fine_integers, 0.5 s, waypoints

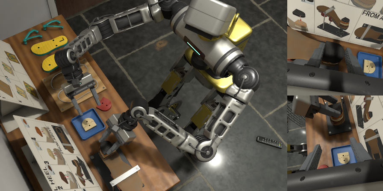R 550 -76 195, 4 67 -74, 100 -6 0, 66. L 576 71 142, 68 -4 -73, -6 -100 0, 47. Camera 804 501 1405, -33 -36 -88, -79 61 5
55022,-7612,19482,-18554,-17398,-7165,6645,57592,7141,14247,29019,-918,11357,4656

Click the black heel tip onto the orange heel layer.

55104,-7620,19396,-18558,-17387,-7150,6645,57680,7154,12160,29142,-918,11142,3657
